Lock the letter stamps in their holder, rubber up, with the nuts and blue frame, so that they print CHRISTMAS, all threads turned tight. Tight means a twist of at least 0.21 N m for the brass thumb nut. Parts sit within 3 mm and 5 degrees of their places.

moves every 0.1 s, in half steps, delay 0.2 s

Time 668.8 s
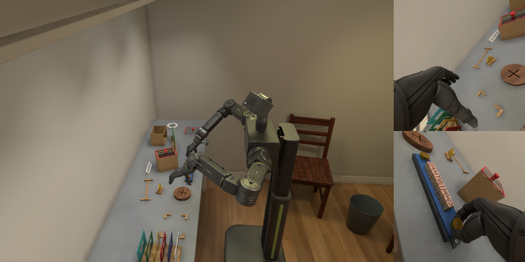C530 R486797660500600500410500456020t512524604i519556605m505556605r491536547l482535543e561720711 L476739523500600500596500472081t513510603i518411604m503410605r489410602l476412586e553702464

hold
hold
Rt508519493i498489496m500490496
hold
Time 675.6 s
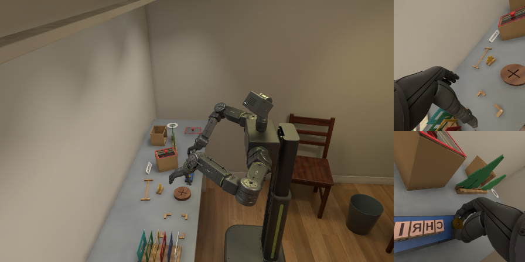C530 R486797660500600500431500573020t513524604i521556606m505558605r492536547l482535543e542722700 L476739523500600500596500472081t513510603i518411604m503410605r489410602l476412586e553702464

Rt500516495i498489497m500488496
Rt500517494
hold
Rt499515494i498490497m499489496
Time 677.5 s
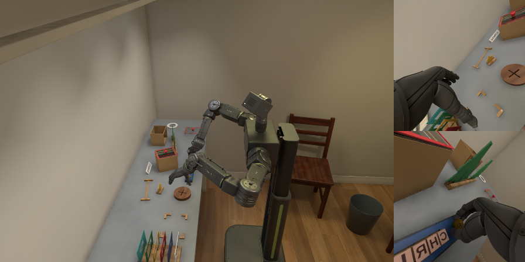C530 R485797659500600500455500589019t513525604i521554605m505558606r492536547l482535543e531710690 L476739523500600500596500472081t513510603i518411604m503410605r489410602l476412586e553703464

Rt500498500i499501500m500502500
Rt500494500i499505500m500505500r500499501l500499501
Rt499488501i500512500m500510500
Rt499484501i500519499m500514500r500500504l500498504
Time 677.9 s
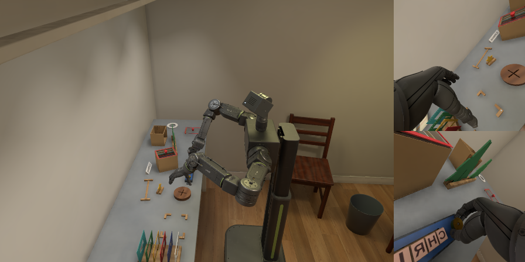C530 R486797660500600500455500590024t513523604i521558605m506561606r492536547l482535543e531709689 L476739523500600500596500472081t513510603i518411604m503410605r489410602l476412586e553702464

Rt500485500i499522498m500512499r500499504l500499503
Ri499511499r500499506l501499505
Rt500495500i500501501
Ri500496501r500500504l501500503
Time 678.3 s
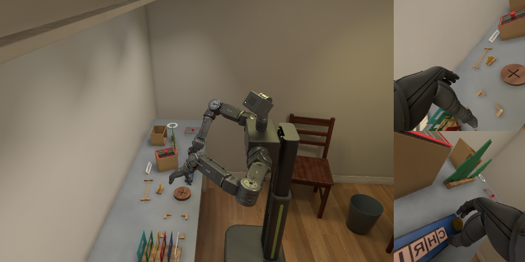C530 R486798660500600500456500590055t513507605i520576605m506574606r492535550l481533546e531710689 L476739523500600500596500472081t513510603i518411604m503410605r489410602l476412586e553702464

Rt500499500
Rl500500501
Re496492493
R501494501
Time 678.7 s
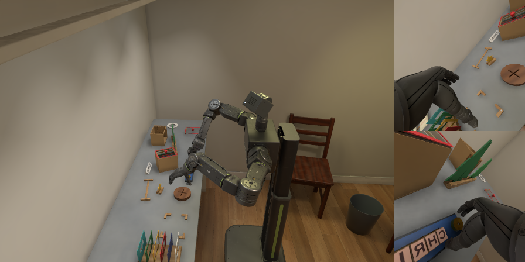C530 R486798660500600500455500590062t513502605i520577605m506577605r492534555l482533550e531710689 L476739523500600500596500472081t513510603i518411604m503410605r489410602l476412586e553702464

R501480501e498476493
R503462500e504468498
R506434497e510442498
R514410494e515416493
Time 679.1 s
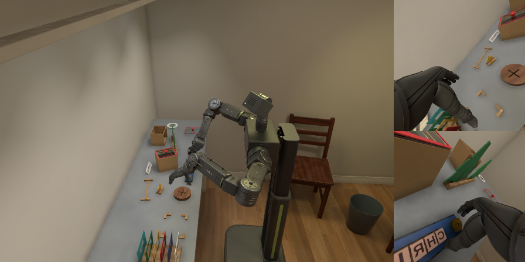C530 R486796660500600500455500590062t513502604i520577605m506577605r492534556l482533550e531708689 L476739523500600500596500472081t513510603i518411604m503410605r489410602l476412586e553702464

R527392484e521398487
R540386475e526386475
R552396469e529386467
R556410468e530392457
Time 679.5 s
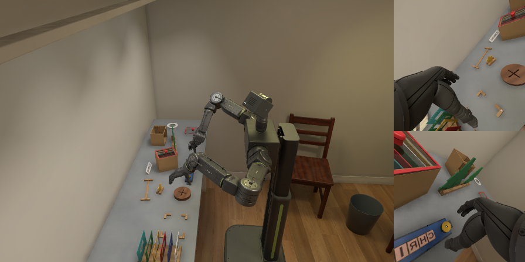C530 R488781658499600500455500589062t513502604i520577605m506577605r492534556l482533550e533696688 L476739523500600500596500472081t513510603i518411604m503410605r489410602l476412586e553702464

R550432471e525410457
R539452476e519438466
R527474487
R514488494
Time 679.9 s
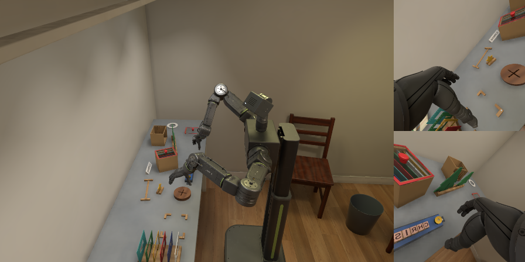C530 R496767653499600500455500589062t513502604i520577605m506577605r492534556l482533550e538678682 L476739523500600500596500472081t513510603i518411604m503410605r489410602l476412586e553702464

hold
hold
hold
hold
R497508506500494500500t500506500i500494500m500494500
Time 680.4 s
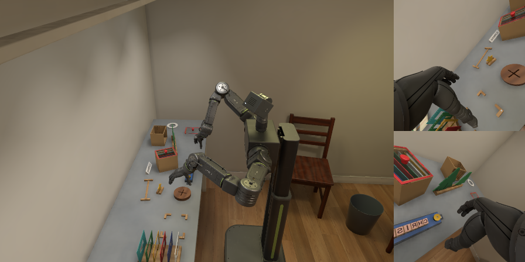C530 R499765651500600500455500590062t513502604i520577605m506577605r492534556l482533550e540673680 L476739523500600500596500472081t513510603i518411604m503410605r489410602l476412586e553702464

R490520510500486500500t500511500i500489500m500489500
R481536517500474500500t500508500i500496500m500496500r500500499e492532523
R474550522500466500500t500501500i500499500m500499500r500499500e494552538
R467562526500458500500t500502500i500497500m500496500e495570551
R464568529500454500500t500510499i500493500m500494500r500500499l500500499e501576554
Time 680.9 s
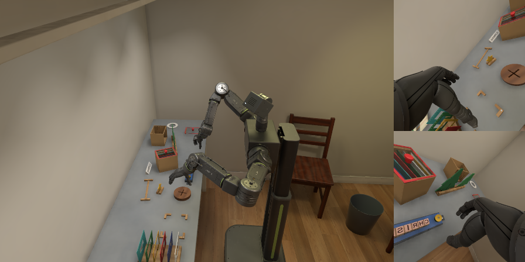C530 R497768653500600500450500586046t513510605i520569605m506569605r492534556l482533550e539676682 L476739523500600500596500472081t513510603i518411604m503410605r489410602l476412586e553702464

R462572531499452501500t500501500i500498500m500499500r499500500l500499500e505578552
R464572529499452501500t500504500i500498500m500498500l501500500e511580552
R471570525499454501500t500497500i500501500m499500500r500500501l500500501e514580549
R481564517500450503500m500499500e521576548
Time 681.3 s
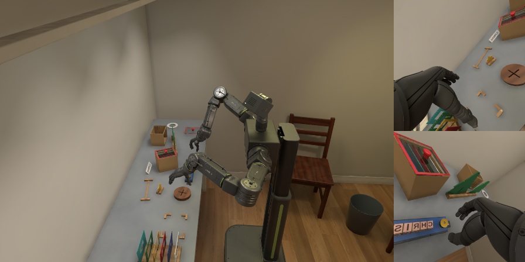C530 R491778657501600500430501571037t513516604i520565605m506566605r492534555l482533550e539687690 L476739523500600500596500472081t513510603i518411604m503410605r489410602l476412586e553702464

R490546510500428503500e551578563
R497524506499402501500e587578577
R502508504499380501500e605574578
R503500506500378503500e592558560
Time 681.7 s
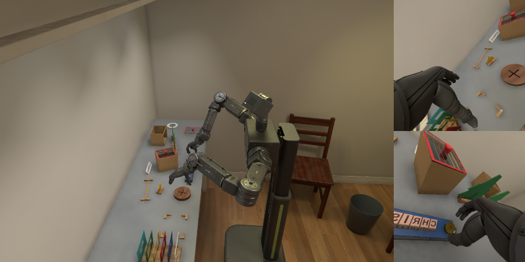C530 R486789659501600500412501547040t513513604i520566605m505566605r492534556l482533550e542700698 L476739523500600500596500472081t513510603i518411604m503410605r489410602l476412586e553702464

R500496506500410506500
R499494504
R499496501499480504500
hold
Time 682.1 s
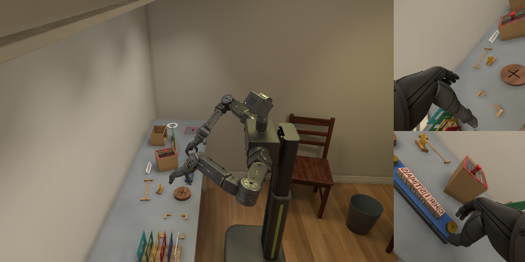C530 R487791660502600501401502485041t513513604i520566605m506566605r492534556l482533550e557709709 L476739523500600500596500472081t513510603i518411604m503410605r489410602l476412586e553702464

hold
hold
hold
R503514500t500505500i500495500m500495500e501520501
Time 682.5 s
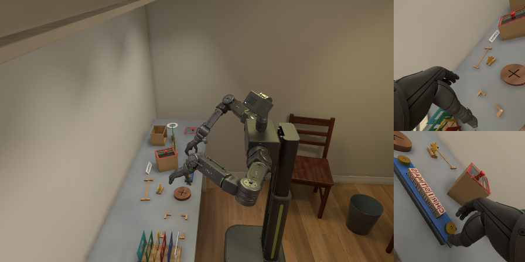C530 R486790660500600500403500476041t513513604i520566605m506566605r492534556l482533550e558710709 L476739523500600500596500472081t513510603i518411604m503410605r489410602l476412586e553702464

R503528500t500508499i500496499m500496499r500500499l500500499e499532501 Le499500501
R503536500t500502500i500498500m500499500e499538501
R503534500t500504500i500497500m500498500
R503524500t501513498i500493499m499493499r500500498l501500498
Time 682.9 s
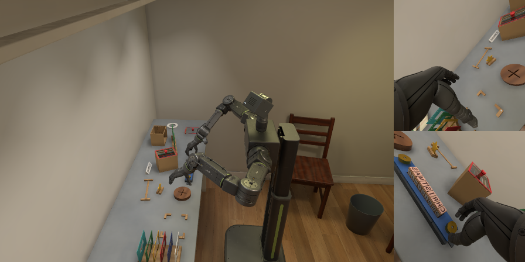C530 R486792660500600500403500476036t513515604i520564605m506563605r492534556l482533550e558712710 L476739523500600500596500472081t513510603i518411604m503410605r489410602l476412586e553703464

R503514500t500502500i500499500m500499500r500500501l501500500
Rt500496501r500500501e500510500 Le499496501
Rt499493501i500503501m500503501
R501500501500502500500t500496501l500500501
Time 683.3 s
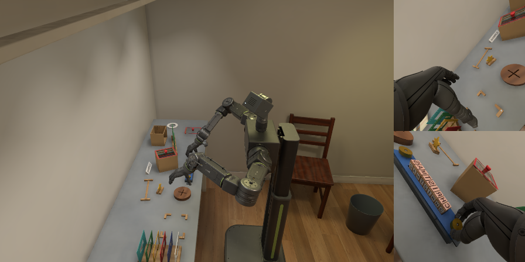C530 R486797660500600500403500476023t513523604i520558605m505559604r492534554l482533549e558716710 L476739523500600500596500472081t513510603i518411604m503410605r489410602l476412586e553702464

Rt500499500
hold
Rm500499500
Rt500506500i500494500m500495500
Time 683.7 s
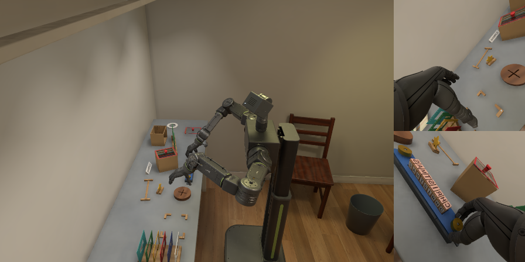C530 R486797660500600500403500477032t513517605i520562606m505562605r492534556l482533550e558717710 L476739523500600500596500472081t513510603i518411604m503410605r489410602l476412586e553702464

R501500499500502500500t500505500
R501500499500504500500t500505500i500494500m500495500
R501500499500506500500t500501500i500498500m500499500
R503498500500508500500t501512497i499493498m500495498r500500499l500500499
R503498500500508500500t502523492i498488496m500490496r500500497l500500498
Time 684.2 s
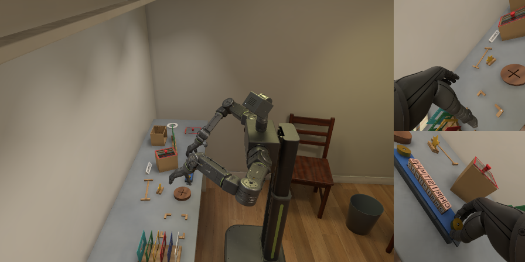C530 R486797660500600500402500478023t513522605i520557606m505558605r492534556l482533550e558717710 L476739523500600500596500472081t513510603i518411604m503410605r489410602l476412586e553702464

R503498500500508500500t503528489i498485495m500487495
R501498499500510500500t504525490l501500498
R501498499500518500500r500500498l501500498
R501498499499526501500t504523491r500500498
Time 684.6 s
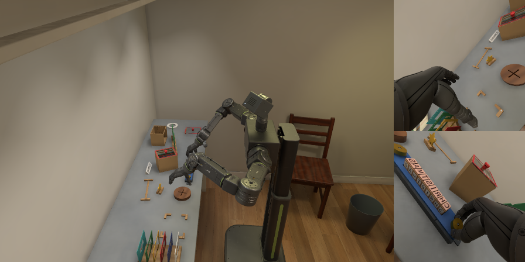C530 R486797660500600500402500482020t512524604i520556606m505556605r492534553l482533549e558718710 L476739523500600500596500472081t513510603i518411604m503410605r489410602l476412586e553702464

R501498499500532500500t504521492i498487496m499489496r500500498l500500498
R503498500500534500500t505520493i498488496m499490496r500500498l500500498
R503498500500536500500t506518494i499490497m499491497r500500498
R501498501500536500500t508517495r500500498l500500498
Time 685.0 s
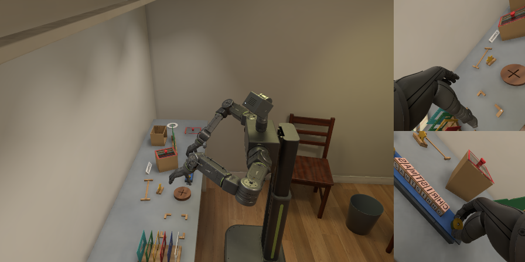C530 R486797660500600500400500493019t510524604i520555605m506556605r492534551l483533547e557719709 L476739523500600500596500472081t513510603i518411604m503410605r489410602l476412586e553702464

R501498501500530500500t509516495i498491497l500501498
R501498501500520500500t510515496i498492498m500492497r500501499
hold
Rr499501499l500501499
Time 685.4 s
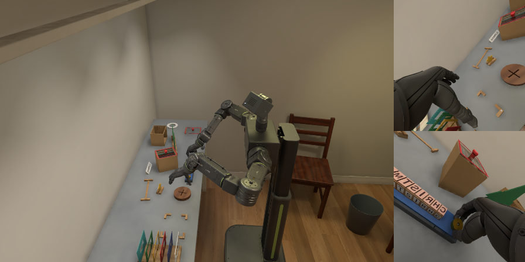C530 R486797660500600500401500514019t508524604i521555605m505557605r492533549l482533544e555720708 L476739523500600500596500472081t513510603i518411604m503410605r489410602l476412586e553702464

Rt510515496i498493498
Rr499501499
R503498500500502500500t504514496l500501500
R503498500500510500500i498493498m499492497r500501499
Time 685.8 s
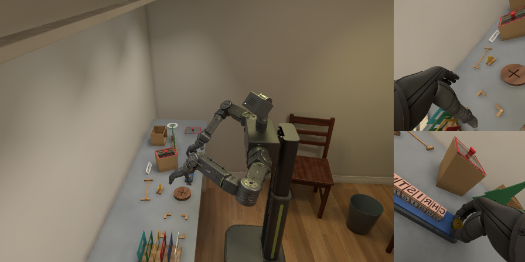C530 R486797660500600500402500518019t514524604i521554605m506557605r492534548l482534543e555721708 L476739523500600500596500472081t513510603i518411604m503410605r489410602l476412586e553702464

R503498500500520500500r500501499
R503498503500530500500
R503498503501532501500
R503498503501524501500
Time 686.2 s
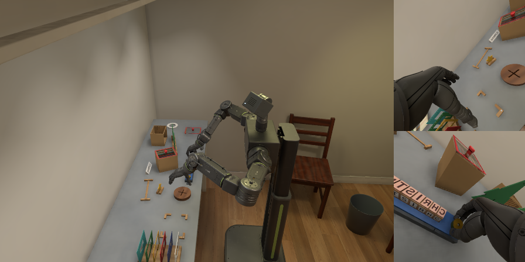C530 R486797660500600500402500521019t515524604i521554605m505557605r491535547l482535543e554721707 L476739523500600500596500472081t513510603i518411604m503410605r489410602l476412586e553702464

hold
hold
hold
hold
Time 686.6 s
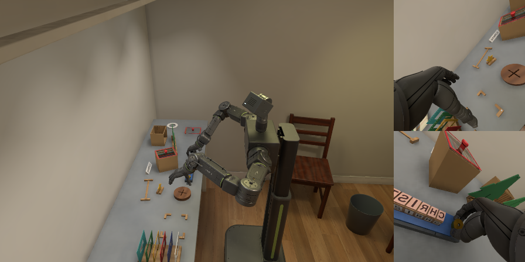C530 R486797660500600500406500535019t513524604i520554605m505557605r491536547l482535543e551722706 L476739523500600500596500472081t513510603i518411604m503410605r489410602l476412586e553702464

R504500504500512500500e490498493
R504500504500522500500
R504500504500530500500
R504500504500532500500
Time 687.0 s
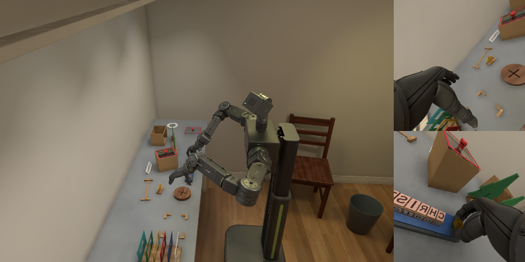C530 R486797659500600500408500539019t513524604i520554605m505558605r491536547l482535543e551722706 L476739523500600500596500472081t513510603i518411604m503410605r489410602l476412586e553702464

R504498504500524500500
Rt506514495m499489496
hold
hold
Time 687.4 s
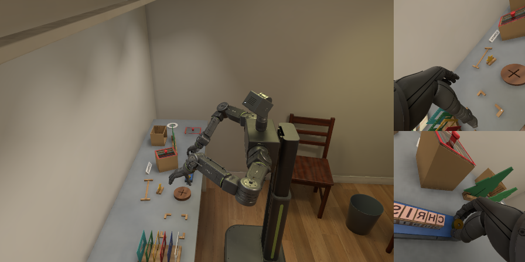C530 R486797659500600500414500552019t512524604i520553605m506558605r491536547l482535543e548723704 L476740523500600500596500472081t513510603i518411604m503410605r489410602l476412586e553701464

Rt506516495m499488496
Rt507517495i498493498
R504500507500508500500m499487495
R504500507500518500500
R504500504500528500500e477496486
R504500504499534499500e468486481
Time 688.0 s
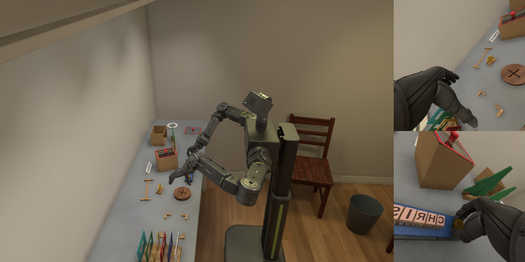C530 R486797659500600500415500553019t512525604i520553605m506558606r491536547l482535543e548723704 L476739523500600500596500472081t513510603i518411604m503410605r489410602l476412586e553701464

R504498504501530499500t506515495m499488496
hold
hold
Ri498494498
